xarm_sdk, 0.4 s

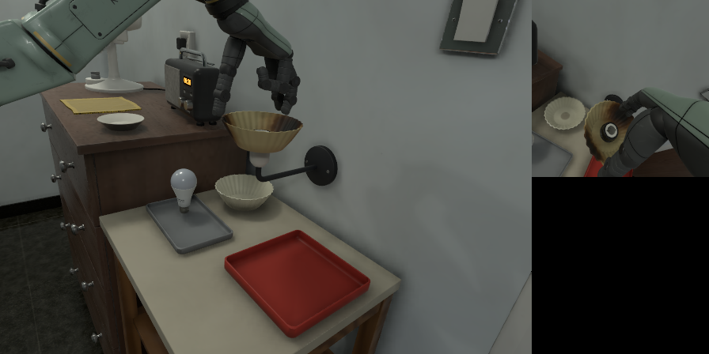R 725 51 300, 0 1 -100, 99 14 0, 115, tips 20 -11 148, 31 125 149, 8 122 150, -13 48 80. Camera 474 -481 421, 44 80 -40, 89 -44 9
arm.set_servo_cartesian([725.3, 50.7, 300.4, -179.9, -0.4, 98.0])
arm.set_gripper_position(850)
arm.move_thumb(19.6, -11.5, 147.8)
arm.move_index(31.1, 125.2, 149.2)
arm.move_middle(7.8, 122.2, 150.3)
arm.move_ring(-13.4, 48.5, 79.5)

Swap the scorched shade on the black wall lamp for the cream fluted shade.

arm.set_servo_cartesian([725.4, 50.8, 299.8, -179.9, -0.4, 98.0])
arm.set_gripper_position(796)
arm.move_thumb(19.2, -3.2, 149.2)
arm.move_index(31.1, 121.2, 150.2)
arm.move_middle(8.1, 121.3, 150.1)
arm.move_ring(-13.4, 48.1, 79.1)
